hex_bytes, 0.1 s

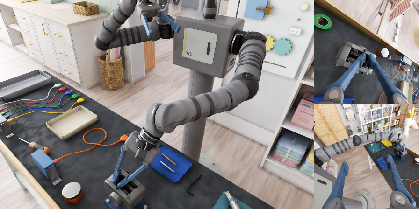R 34 293 932, 49 41 -77, -84 1 -54, 124. L -113 605 424, -54 79 -31, -81 -39 43, 7. Camera 735, 1 59 81, 100 -1 0

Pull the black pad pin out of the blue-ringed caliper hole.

8008008008008008000007D87F6838800800800FFF
